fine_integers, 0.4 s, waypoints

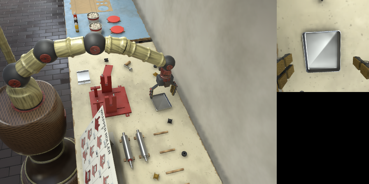R 820 -72 75, 0 1 -100, -100 -6 0, 132. Base. Camera 383 -959 1176, 20 64 -74, 97 -26 4
82007,-7239,7507,-22812,21578,112,13198,0,0,0

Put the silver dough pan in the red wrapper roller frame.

82152,-7502,1556,-22911,21476,91,13199,11,-1,0
